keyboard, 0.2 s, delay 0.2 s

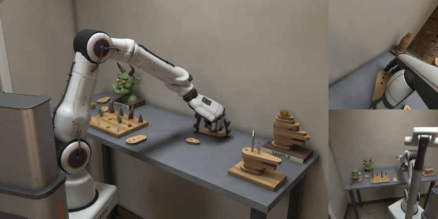R 201 633 1441, 10 97 23, 93 0 -37, 83, tips 21 -6 177, 21 135 179, 9 61 96, -14 57 86, -30 57 77. Base. Camera 1513, 0 35 94, 100 1 0

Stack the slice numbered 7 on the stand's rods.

> r11 x15 middle 0 1 -1 ring 0 1 -1 little 0 0 -1
